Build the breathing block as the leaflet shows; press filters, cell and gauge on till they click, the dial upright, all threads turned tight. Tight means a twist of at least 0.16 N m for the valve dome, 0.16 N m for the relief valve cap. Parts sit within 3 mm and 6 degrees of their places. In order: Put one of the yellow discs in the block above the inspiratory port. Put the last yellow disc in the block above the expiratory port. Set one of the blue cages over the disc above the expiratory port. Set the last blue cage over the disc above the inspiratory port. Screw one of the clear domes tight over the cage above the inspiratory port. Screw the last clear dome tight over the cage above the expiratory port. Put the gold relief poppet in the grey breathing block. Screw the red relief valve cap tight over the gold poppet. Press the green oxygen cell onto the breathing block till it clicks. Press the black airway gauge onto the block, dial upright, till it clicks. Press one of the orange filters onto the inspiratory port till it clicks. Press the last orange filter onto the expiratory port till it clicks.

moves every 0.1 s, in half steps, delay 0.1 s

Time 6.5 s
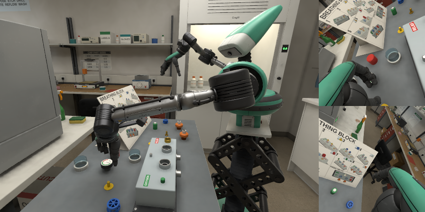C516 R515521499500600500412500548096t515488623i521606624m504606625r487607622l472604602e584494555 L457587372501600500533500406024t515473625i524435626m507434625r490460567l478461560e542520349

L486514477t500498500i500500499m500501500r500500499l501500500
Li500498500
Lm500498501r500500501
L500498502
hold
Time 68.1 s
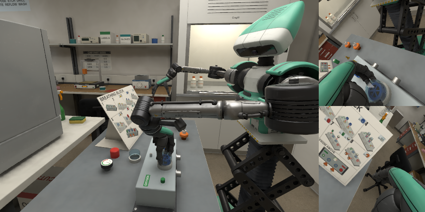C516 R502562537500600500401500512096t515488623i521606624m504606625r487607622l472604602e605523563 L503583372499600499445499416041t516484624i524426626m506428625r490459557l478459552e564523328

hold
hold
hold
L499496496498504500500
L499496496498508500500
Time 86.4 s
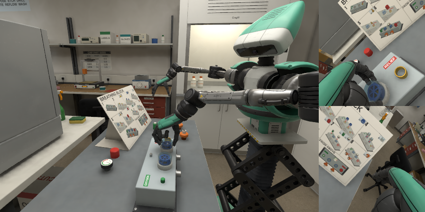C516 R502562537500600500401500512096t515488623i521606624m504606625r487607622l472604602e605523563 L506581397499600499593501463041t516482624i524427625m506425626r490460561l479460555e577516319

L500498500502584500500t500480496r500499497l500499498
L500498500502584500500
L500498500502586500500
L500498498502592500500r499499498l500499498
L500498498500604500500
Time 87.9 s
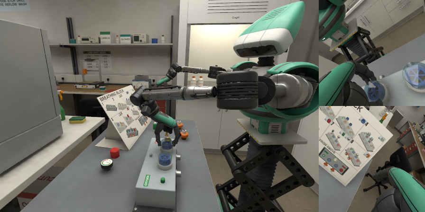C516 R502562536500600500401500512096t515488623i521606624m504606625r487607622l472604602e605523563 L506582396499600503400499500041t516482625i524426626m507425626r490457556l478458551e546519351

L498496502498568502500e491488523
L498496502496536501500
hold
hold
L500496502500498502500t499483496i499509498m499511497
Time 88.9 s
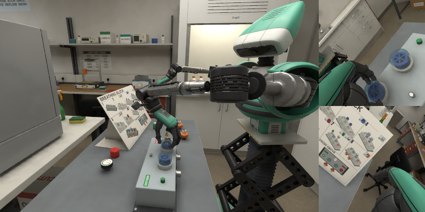C516 R502562537500600500401500512096t515488623i521606624m504606625r487607622l472604602e605523563 L506582396500600502408499539045t516484625i525424626m507423626r490457556l478458551e544517356

L500500500500382500500t500504500i500496500m500496500
L500498498500378498500t500508500i500490500m500491500r500501502l501502503e536504432
L502500498500378498500i500491499m500493499r500502506l500502505
L502500498500376498500i499495500r500502504l500501504e563500413
L502498500500376500500t500501500i499500500r500502506l500500502
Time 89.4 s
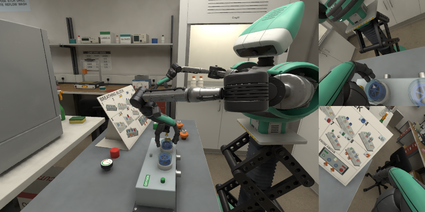C516 R502562537501600500401501512096t515488623i521606624m504606625r487607622l472604602e605523563 L506582396499600501415500447061t516491625i524415626m507415626r490458558l479460554e551519343

L504498501502376500500i500501500r500501505l501500502e583496415
L504500501502378500500
L502500500502380500500r500500502l500500502
L502502500500390500500r500500501l500500502e569494451
L502500502500402500500r500500501
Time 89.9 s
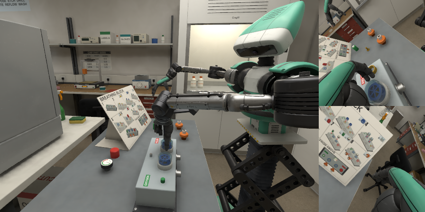C516 R502562537500600500401500512096t515488623i521606624m504606625r487607622l472604602e605523563 L506582396499600500504500400062t515492625i524414625m507414625r490460565l479460557e569519323

L502500502500412500500
L500500502502414500500l500500501
L500500500500414500500
L500500500500412500500
L500498500500410500500
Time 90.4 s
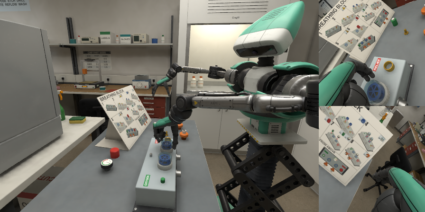C516 R502562537500600500401500512096t515488623i521606624m504606625r487607622l472604602e605523563 L506582397500600500574501433062t515492625i524414625m507414625r490460566l478461559e579518318

L498498502500406502500
L498500500498398500500
L498500500498386500500e421472558
L498498500498378500500
L496498499498376500500e408472592
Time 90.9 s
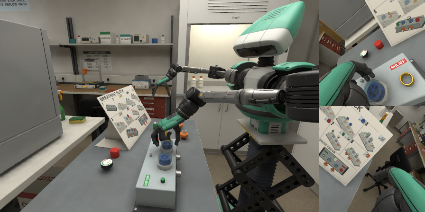C516 R502562537500600500401500512096t515488623i521606624m504606625r487607622l472604602e605523563 L506582397500600501599500510062t515492625i524414625m507414625r490460566l478461559e569515324

L498500500498376498500
L498500500498376498500i500501500m500501500
L502498500498392498500t500496500i500505500m500505500e443506578
L502500500498414498500e461500562
L502498498498446498500i500505500m500505500
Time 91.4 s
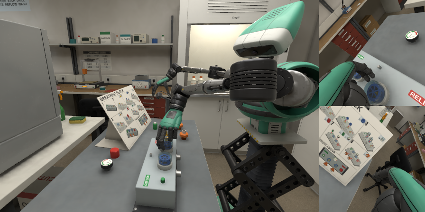C516 R502562537500600500401500512096t515488623i521606624m504606625r487607622l472604602e605523563 L505582397499600501543499591060t516491625i524416625m507416625r490460566l478461559e551513344

Lt499496500i500505500m500505500
L502498500500512500500i500505500m500505500e504482499
L502500500500544500500t500496500i500505500m500505500
L500500500500580500500t500496500i500505500m500505500
L502504500500608500500t500496500i500505500m499500500
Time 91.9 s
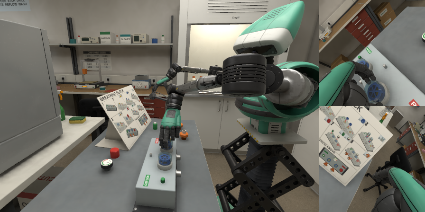C516 R502562537500600500401500512096t515488623i521606624m504606625r487607622l472604602e605523563 L505581397500600501532499595047t515485625i524424625m507423626r490460566l478461559e549510347

L502500500500624500500t500499500i500501500m500501500
L502500500500628500500t500491498i499503499m500504498r500500499l501500499
L504502501500626500500t500483497i499507499m500509498r500500497l501500497e589522412
L504500501502624500500t500479496i499510498m500510497
L502500500502616502500r500500497l501500497
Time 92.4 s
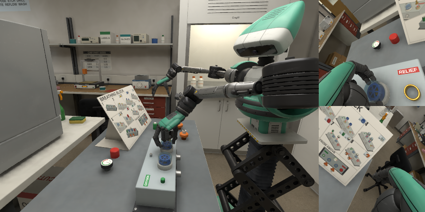C516 R502562537500600500401500512096t515488623i521606624m504606625r487607622l472604602e605523563 L505582397500600500597500523043t516483624i524426625m506425625r490460565l479460558e565513327

L502500498502602502500t500480496i499512498m500511497r500500497l501500498
L502500498502592500500l500500498
Re498500500 L500500498502588498500r500500497l500500498e521504488
L500500498502584500500
L500498500502582500500r500499497l500499498e491508504
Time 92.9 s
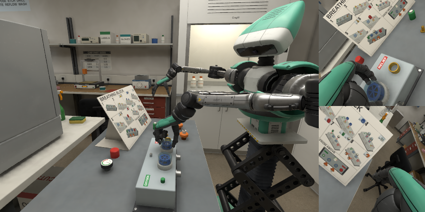C516 R502562537500600500401500512096t515488623i521606624m504606625r487607622l472604602e605523563 L506582397499600499580500440042t515482624i524426625m506425625r490460560l479460554e578517318

Re502506500 L500498500502586500500e478522510
L498498500502592498500e466532518
L498498500502596500500i498510498r499499498l500499498
L498498500502606500500
L498498500500620500500
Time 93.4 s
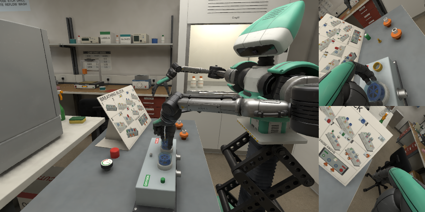C516 R502561537500600500401500512096t515488623i521606624m504606625r487607622l472604602e605523563 L506582396499600500517500401042t516483624i524426625m506426625r490459557l478459552e572522321

L498498500500628500500i499511498r500498499
L498498500500626500500e416504583
L498496502500608500500
L498496502500586500500e450490563
L498496502500550500500
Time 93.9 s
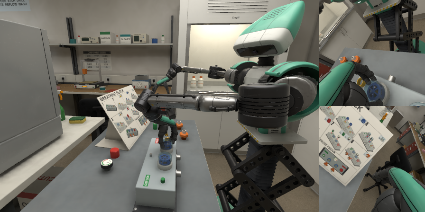C516 R502562537501600500401500512096t515488623i521606624m504606625r487607622l472604602e605523563 L506582396499600502425500433042t516483624i524426626m507426625r490457556l478459551e554524338

L498496502498522500500
hold
Lt498480496
hold
L498496502500500502500
L498496502500506502500
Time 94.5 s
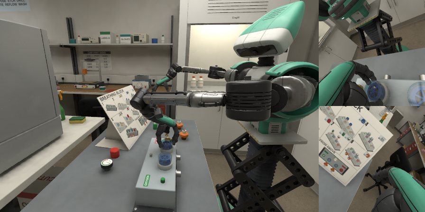C516 R502562537500600500401500512096t515488623i521606624m504606625r487607622l472604602e605523563 L506582396500600502412500452042t517483624i524426626m507426625r490457556l478459551e550523343

L498496502500508502500
L498498502498510500500
L498496502498516500500
L498496502500532500500
L498496502500546502500e482492531
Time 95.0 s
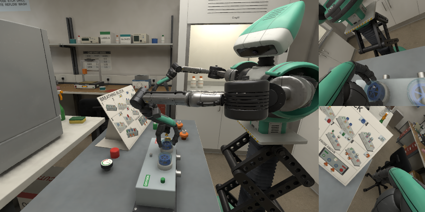C516 R502562537500600500401500512096t515488623i521606624m504606625r487607622l472604602e605523563 L506582396499600502409500459042t516482624i524426626m507425625r490457556l478459551e550523344

L498496502498552502500t497480496
L497496504498554502500
L497498504498554500500
L497496504500554500500e486488530
L497496504500552502500
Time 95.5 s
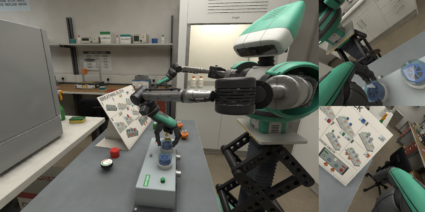C516 R502562536500600500401500512096t515488623i521606624m504606625r487607622l472604602e605523563 L506582396500600502400500501042t515482624i524426626m507425625r490457556l478459551e546522351

L498496502498552502500
L499496504498554502500e491480523
L500496502498546502500
hold
Le499492504
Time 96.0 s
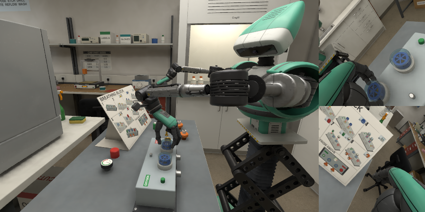C516 R502562537500600500401500512096t515488623i521606624m504606625r487607622l472604602e605523563 L506582396500600502410499543042t518482625i524426626m506425625r490457556l478459551e544519356

hold
Lt494481495
L498496502500504500500t495484497i499509498m500508498
Lt498494499i500504499m500503499
L500490502t500501500i500499500m501500500
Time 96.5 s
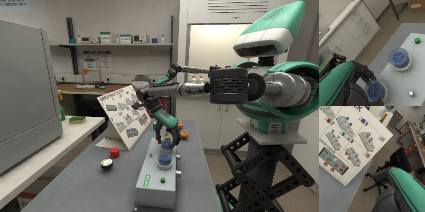C516 R502562537500600500401500512096t515488623i521606624m504606625r487607622l472604602e605523563 L506582396500600502411499546042t518482624i524425626m506425625r490457556l478459551e544518356

L500470500t500502500m500499500
L500450502500498502500t500502500i500499500m500499500e504466501
L501448527500480502500t500502500i500498500m500498500e498460518
L504460560498460500500t499505500i500494500m500495500r500502502l500501502e491474537
L506478591498446498500t498506500i500493500m500494500r500501504l500501503e484498548
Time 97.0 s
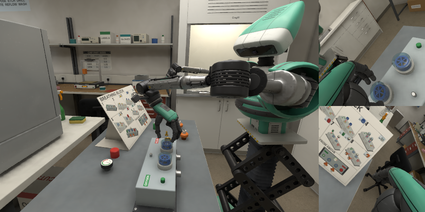C516 R502562537500600500401500512096t515488623i521606624m504606625r487607622l472604602e605523563 L505575398499600502409498542046t518485624i524423626m506423626r490457556l478459551e544513357

L505496607500442498500t498504500r500503505l501502506e481510553
L506508613500442500500t498502500r500501506l500500504e483512554
L505514615500442500500t498496500i499502500m500503500r500501507l501501506e488514551
L507518616500444500500t499490500i499508500m501509500e488520551
L507524616500444500500t500488500i500512500m501513500e490520549
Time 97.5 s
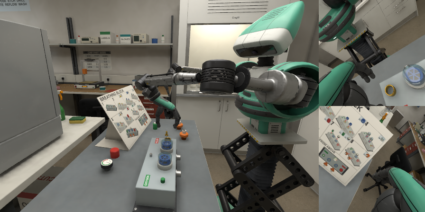C516 R502562537500600500401500512096t515488623i521606624m504606625r487607622l472604602e605523563 L507573423500600500400500496057t515489625i524417626m506418626r490460564l478460557e541514370

L507528616502444500500t500489500i500512500m500513500e494518542
L505530615502444500500t500490500i500511500m500506500
L506534611502444502500t500497500i500506500m500505500
L505536605500446502500t500496500i500504500e498532532
L505536589502450502500t500497499i500503499m500504499r500500499l500500499e498530522
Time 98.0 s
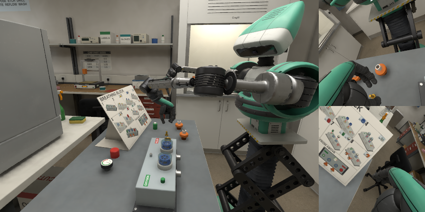C516 R502562537500600500401500512096t515488623i521606624m504606625r487607622l472604602e605523563 L509580452500600500413500450026t515474625i524433626m507433626r490460566l479461560e539519382

L504536572502456500500t500499500i500501500m500501500e499536514
L502534551502466502500t500499500e501530506
L503534535502476502500e499524506
L501524516502486502500r500500501l500500501
hold
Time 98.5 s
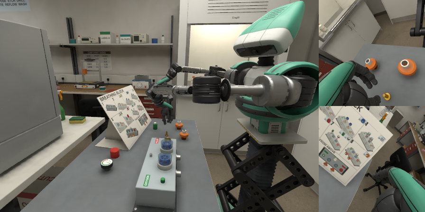C516 R502562537500600500401500512096t515488623i521606624m504606625r487607622l472604602e605523563 L509588469500600500435500424022t515472624i524435626m507435626r490460565l479461559e539526387

hold
L500500500
hold
L500506498
L497520493
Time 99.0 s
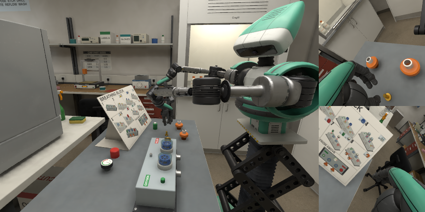C516 R502562537500600500401500512096t515488623i521606624m504606625r487607622l472604602e605523563 L509590469500600500437500422021t515471624i524435626m507435626r490460566l478461560e539527387

L496534489
L496544491
L497544495
L500538500
L500528500t500495500i500506500m500506500
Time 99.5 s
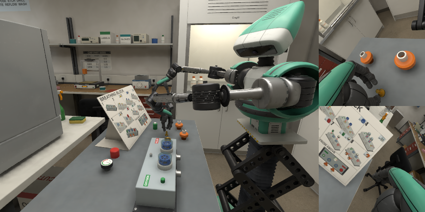C516 R502562537500600500401500512096t515488623i521606624m504606625r487607622l472604602e605523563 L508599468500600500437500422021t515471624i524435626m507435626r490460566l478461560e539531387

L500518500
L500510500t500495500i500507500m500506500
L500504500t500495500i500507500m500506500
Lt500495500i500507500m500506500
Lt500495500i500507499m500507499
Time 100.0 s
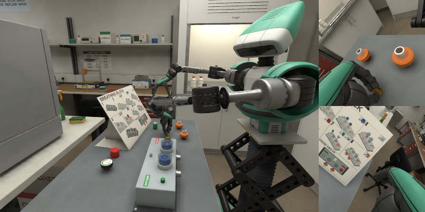C516 R502562537500600500401500512096t515488623i521606624m504606625r487607622l472604602e605523563 L509603468499600500437500422006t515465625i524444626m507444626r490460566l478461560e539534388

Lt500499500i500503499m500502499
Lt500494498i499503499m499503498r500500498l501500498
Lt500493497i499502499r500500497l501500497
Lt500492497i499504499m500504498r500500497
Lt500493498r500500497l500500497
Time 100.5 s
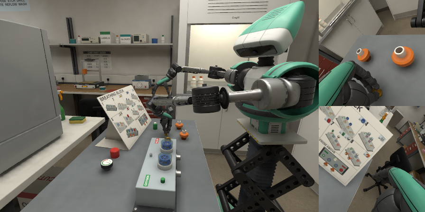C516 R502562537500600500401500512096t515488623i521606624m504606625r487607622l472604602e605523563 L509603468499600500437500422001t515463624i524447626m506446626r490460564l479461558e539534388

Lr500500497
Ll500499498
L500498498
L500482490r500499498l500499498e498484489
L500462478500500498500e497472475
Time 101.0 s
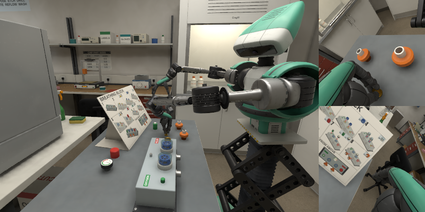C516 R502562537500600500401500512096t515488623i521606624m504606625r487607622l472604602e605523563 L509603468500600500437500422001t515463624i524448626m507446626r490460561l479460555e539534388

L500444451
L501442427501500496500
L499436406501498496500
L498436398501498496500e515466405
L499434394501498496500e521464408
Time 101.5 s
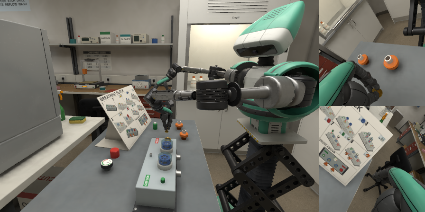C516 R502562537500600500401500512096t515488623i521606624m504606625r487607622l472604602e605523563 L508589452501600501438501422001t515463624i524448626m507446626r490459559l478460553e539527373

L499438394e525466417
L499442394501500496500e530476420
L499448396501500496500e531484429
L499462406501498494500e531490439
L500478420e523494456
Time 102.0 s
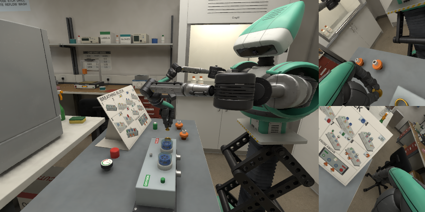C516 R502562537500600500401500512096t515488623i521606624m504606625r487607622l472604602e605523563 L508575426503600502439504421001t515463624i524448626m507446626r490459559l478460553e546520352

L499504447
L499526473
L500526490
hold
L500502500
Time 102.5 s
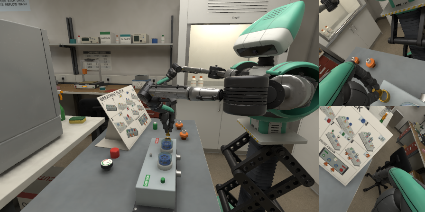C516 R502562537500600500401500512096t515488623i521606624m504606625r487607622l472604602e605523563 L508577416505600502439505421001t515463624i524448626m507446626r490459559l478460553e549521345

hold
hold
L500500498
L501504496
L501508494t501493498r500499499
L501510496
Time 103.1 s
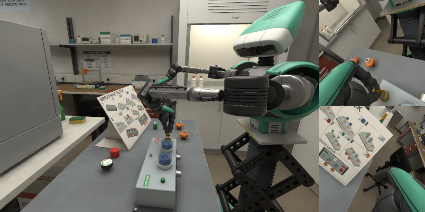C516 R502562537500600500401500512096t515488623i521606624m504606625r487607622l472604602e605523563 L508578416505600502439505421001t515463624i524448626m507446626r490459559l478460553e550521345

L500510498
L500512500
L500512502
L500512500
L500512500
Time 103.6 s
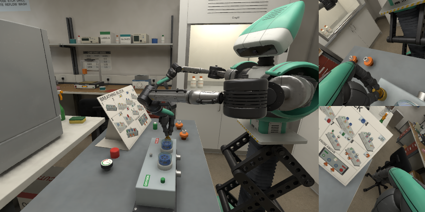C516 R502562537500600500401500512096t515488623i521606624m504606625r487607622l472604602e605523563 L508581415505600502439505421001t516463624i524448626m507446626r490458559l478460553e549522344

L500512500
L500512500
L500510500
L500508500
hold
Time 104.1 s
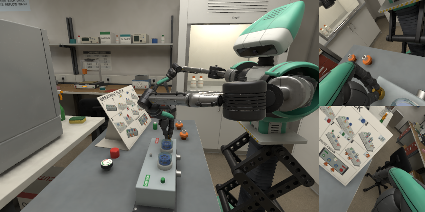C516 R502562537500600500401500512096t515488623i521606624m504606625r487607622l472604602e605523563 L508584415505600502439505421001t516463624i524448626m507446626r490458559l478460553e549524345

hold
hold
Lt501495499i499502499m499503499
Lt500499500i500501500m500501500
Lt500501500i500499500m500499500
Lt500501500i500499500m500498500
